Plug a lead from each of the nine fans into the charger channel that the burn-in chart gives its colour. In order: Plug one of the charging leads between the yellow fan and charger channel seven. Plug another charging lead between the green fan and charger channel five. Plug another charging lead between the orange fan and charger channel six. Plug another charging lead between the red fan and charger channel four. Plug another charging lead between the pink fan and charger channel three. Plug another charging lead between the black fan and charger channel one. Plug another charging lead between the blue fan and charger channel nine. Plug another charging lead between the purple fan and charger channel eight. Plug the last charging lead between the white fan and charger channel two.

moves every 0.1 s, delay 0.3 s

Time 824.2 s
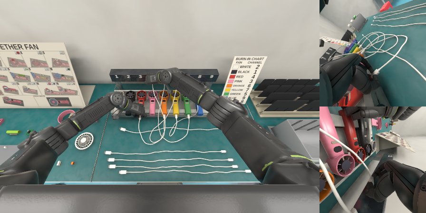C556 R488635387499573569400505492005t517526590i515550592m505538552r491536547l482535543e553586302 L471659341505599513400504508002t518472591i515452591m506462552r491463547l481465542e409597280 E500556

R501501503t499516491i503484490 L500500506500500501500
R501501501t499506498i501494498 L500500508500501503500
R500501500t500499500i500501500
Rt500498500
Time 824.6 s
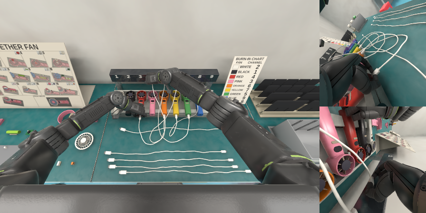C556 R488635387499573569400506492005t517526590i515550592m505538552r491536547l482535543e553586302 L471659341505599513400504509002t518472591i515452591m506462552r491463547l481465542e410597280 E500556

R501501500t500498500i499502500
Rt500497500i500503500 L500499504
Rt499495500i499506500m500500502r500499501l500500501
R500499498t498497500m500499505
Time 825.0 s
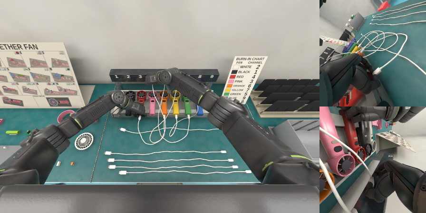C556 R488635386499573569400506492007t517525590i515551592m505538552r491536547l482535543e553586301 L471659342502599513401501510000t518470590i515452591m506462552r491463547l481465542e410597281 E500556

Rt498499500r500499505l500498504
Rt499501500m500500505r500499504l501497504 Lt499486492i503515490
Rt499501500m500500505l501499504 L501499501t499495498i501506498
Rr501499503l501500503 Lt500501500i499500500
